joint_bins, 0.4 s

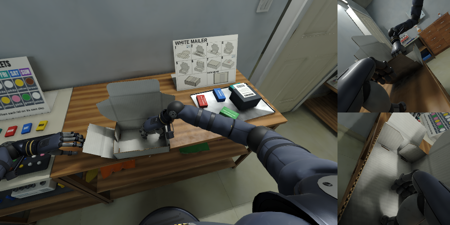R joints 42 30 -62 93 64 -56 -24, 494 -31 17, 1 1 -100, 30 95 1, 56, tips 15 11 124, 21 82 125, 4 82 125, -13 83 122, -28 85 109. L joints 37 47 -47 49 143 -89 -112, 494 300 48, 3 -66 -75, -4 75 -66, 53, tips 15 -13 124, 21 -81 125, 4 -81 125, -13 -82 121, -27 -84 109. Torso joints 729. Base. Head -14 50. Camera 122 -19 636, 62 -16 -77, -24 -97 0

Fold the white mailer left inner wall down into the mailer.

128 128 128 128 128 128 128 110 128 128 128 128 128 128 129 129 128 128 128 128 128 128 128 132 116 130 133 130 115 134 143 128 128 128 128 128 128 128 128 128 128 128 128 128 128 128 128 128 128 128 128 128
